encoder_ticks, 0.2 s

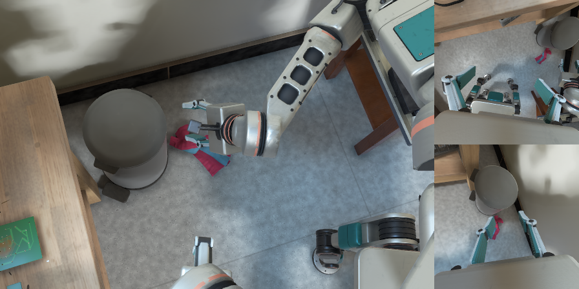R joints 73 62 -62 128 49 -106 79, 608 -403 490, 49 -32 -81, 20 -86 46, 62. L joints 149 10 -88 101 141 -113 128, 571 -16 771, 0 0 -100, 0 -100 0, 144. Torso joints 28. Camera 605 -44 1497, -6 -29 -95, -99 -9 9
2884,2751,1344,3502,2605,846,2944,62,3748,2161,1051,3195,3648,768,3508,144,28

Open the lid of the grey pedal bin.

2911,2559,1300,3354,2588,622,2966,59,3747,2161,1052,3195,3648,768,3508,144,28
